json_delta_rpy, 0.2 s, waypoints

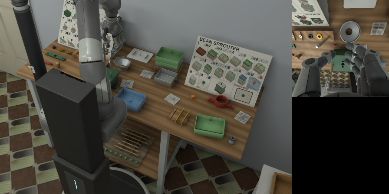R 578 276 188, -3 5 -100, 0 -100 -5, 27, tips 0 -27 175, 30 24 178, 0 24 178, -30 24 178. Base. Camera -669 -621 1282, 63 33 -70, 48 -87 2

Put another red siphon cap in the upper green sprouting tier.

{"arm": {"position": {"x": -33.7, "y": 47.4, "z": -14.2}, "rotation": {"roll": -1.0, "pitch": 0.6, "yaw": 14.5}, "thumb": {"thumb_x": 0.0, "thumb_y": -0.1, "thumb_z": 0.0}, "index": {"index_x": 0.0, "index_y": -0.1, "index_z": 0.0}, "middle": {"middle_x": 0.0, "middle_y": -0.5, "middle_z": -0.1}, "ring": {"ring_x": 0.0, "ring_y": -0.1, "ring_z": 0.0}}}
